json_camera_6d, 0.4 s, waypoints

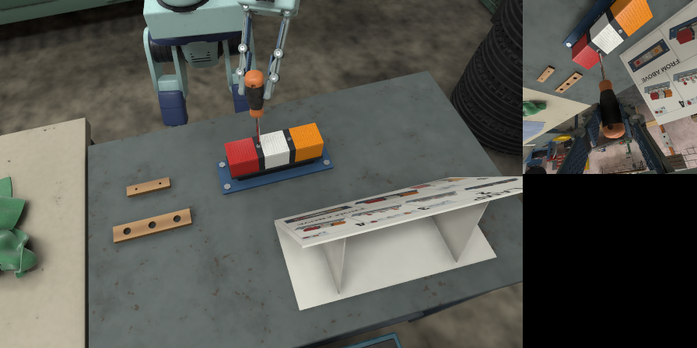R -8 -158 614, -15 95 27, 97 20 -15, 32. Camera 720, -4 -50 -86
{"arm": {"position": [-0.008, -0.158, 0.614], "rotation": [0.202, -0.241, 0.949, 0.968, 0.200, -0.155], "gripper": 0.032}}

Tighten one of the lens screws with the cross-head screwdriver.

{"arm": {"position": [-0.011, -0.159, 0.612], "rotation": [0.200, -0.247, 0.948, 0.967, 0.203, -0.151], "gripper": 0.000}}
